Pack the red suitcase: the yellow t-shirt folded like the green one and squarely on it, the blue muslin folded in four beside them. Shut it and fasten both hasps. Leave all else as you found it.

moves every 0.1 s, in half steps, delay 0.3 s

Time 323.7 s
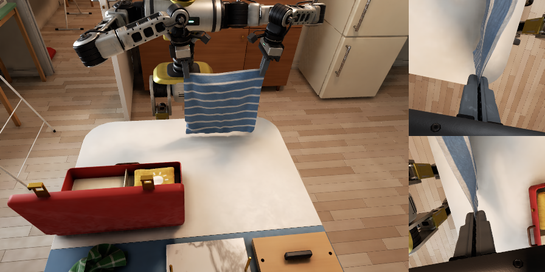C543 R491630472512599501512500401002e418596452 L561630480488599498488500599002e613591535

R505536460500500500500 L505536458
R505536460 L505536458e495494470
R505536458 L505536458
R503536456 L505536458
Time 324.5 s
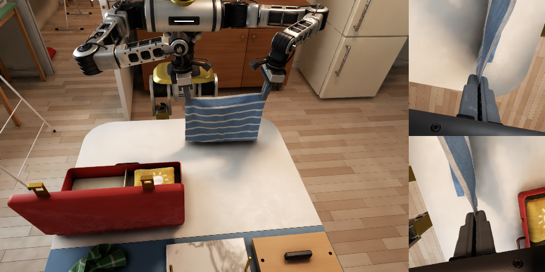C543 R493647453512599502512500401002e415605453 L563647461488599499489500599002e611590522

R505536456 L505536456
R505536456 L505536456
R505534458 L503534458
R505534458 L505534458
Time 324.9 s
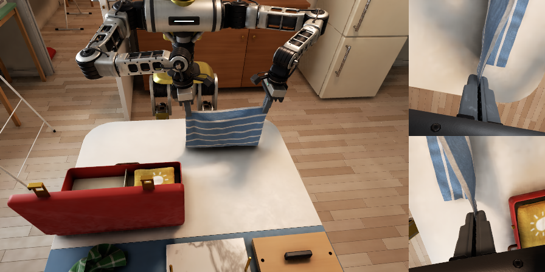C543 R494654444512599502512500401002e416608453 L564654453488599499489500599002e609592514

R505534458 L505534458e481504461
R505534458 L505534458
R503532460 L505530458
R503530462 L505530462
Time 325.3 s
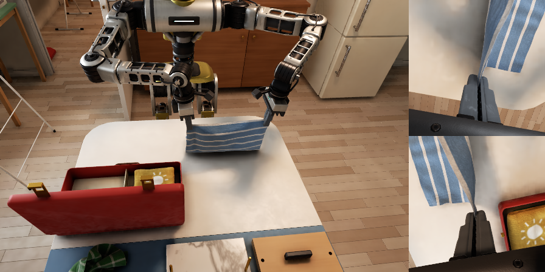C543 R495662435512599502512500401002e419611453 L565662443488599499489500599002e606593506

R505530462 L503530462
R505528462 L503528462
R505528464 L503528464
R505526466 L505526466
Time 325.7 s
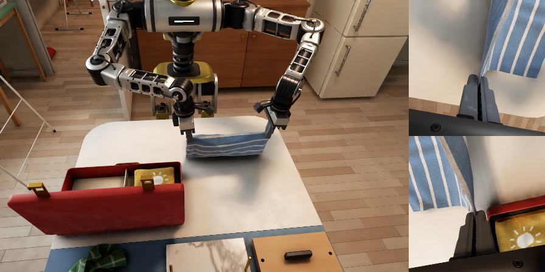C543 R496669426512599502512500401002e423614454 L566669434488599499489500599002e602596499

R503524466 L505524466
R503522468 L503522468
R503522470 L503522470
R505520472 L503522472
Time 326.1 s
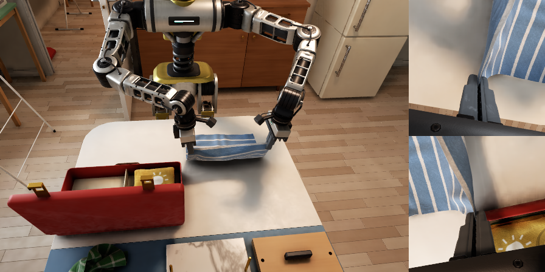C543 R497675418512599502512500401002e428615454 L567675427488599499489500599002e597600492

R505520474 L503520474
R503518476 L503516476
R500510486 L502510486
hold
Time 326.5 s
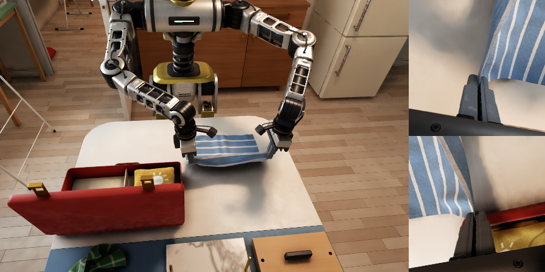C543 R498679412512599502512500401002e434617454 L568679420488599499489500599002e592603488

hold
hold
hold
hold
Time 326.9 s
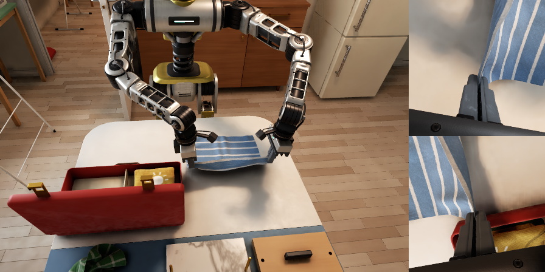C543 R498681410512599501512500401002e436617455 L568681419488599498489500599002e591604486

hold
R500496510498500500500 L500496510498500500500
R497494522494502500500 L497494520494498498500e521484519
R497492530492502500500 L495492528492498498500
R497492532492502498500 L495492532492500500500
R495494532492502498500 L497494532490500500500
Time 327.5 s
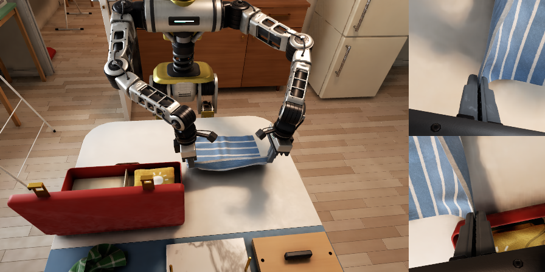C543 R498680412512599500512499401002e432617454 L568680420488599497488502599002e593602488

R495498534490502500500 L497496534490498500500
R497498538490502500500 L497500536488498500500
R497500540488502498500 L497502538488500498500
R495504542486502498500 L495504540486500498500
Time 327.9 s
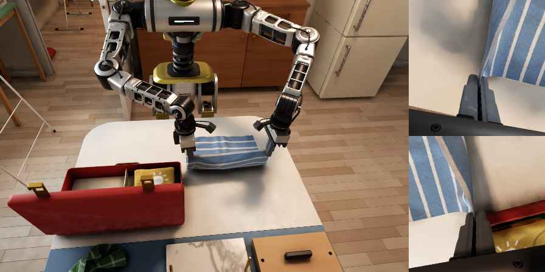C543 R497679419513599493510491401002e425618455 L567679427489599490488509599002e600600496

R495506544486502500500 L495504540486500500500
R495506544486502500500 L495506542486500500500
R495508544486504500500 L495508544484498499500
R495512544484504499500 L494512546484498499500
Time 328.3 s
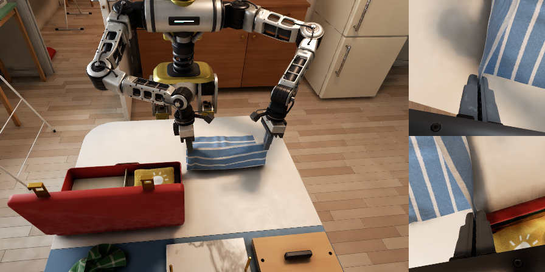C543 R496679429514597481508480402002e418620456 L566679436491597478487520597002e606600506

R494514546484502499500e490510506 L495516544486500498500
R495516544484502499500 L495520542486500498500
R495520542484502497500 L495520538484498499500
R495522540484504497500 L497520538484498499500
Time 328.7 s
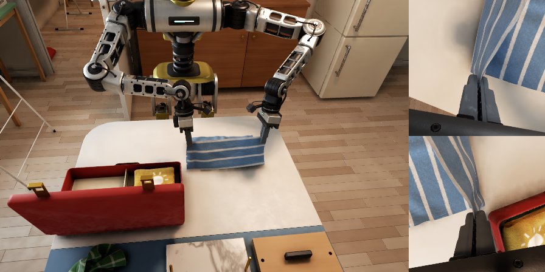C543 R495681438514595471505470405002e415622458 L565681445492594468487531594002e610601516

R495520538484504499500 L497522536484500497500
R497522536484502499500 L497522532484500497500
R497524532484502499500 L497524530484498499500
R497524530486502498500 L497524528484498499500
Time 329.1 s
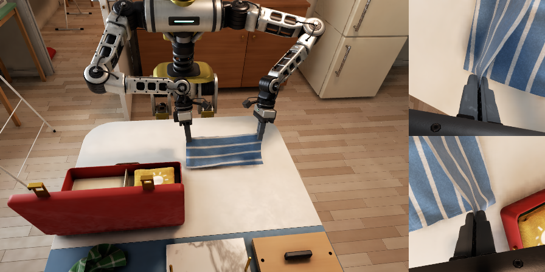C543 R493685447514590460503459409002e415627460 L564685453493590457486542590002e612603524

R497524528486502498500 L497524526486500500500
R497524526486502500500 L497524522486500498500
R497524524486502500500 L497522520486498498500
R497524520488502500500 L497522518488498500500
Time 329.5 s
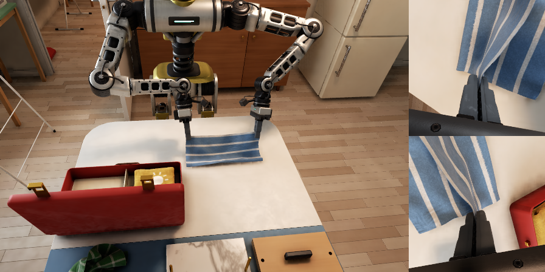C543 R493690454515585449501449414002e416633463 L563691460494585447486552584002e612606529

R497524518488502500500 L497522518490498500500
R497522516490502500500 L499520516490500500500
R498520514492500500500 L500518512490500498500e496512496
R500512506494500500500 L500512506e496508492
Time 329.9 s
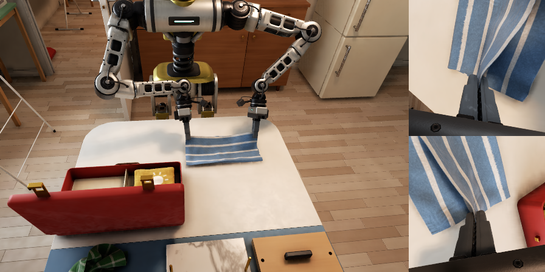C543 R492696459514579441499440420002e419639466 L562696464495579439485560579002e612609531

hold
hold
hold
R498508506 L500506506500500502500
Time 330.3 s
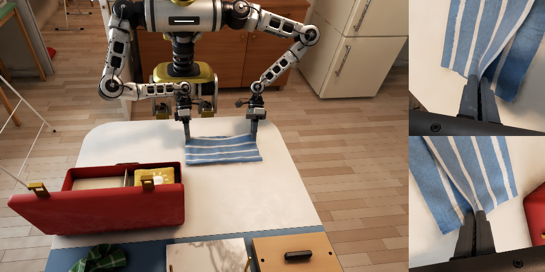C543 R492699461514576437499436423002e420641468 L562699467496576435486564576002e611610530

R498516512500500498500 L500514512
R500518514 L500518514
R500514510 L498516510
R500508506e504498498
Re502496496 L500502502
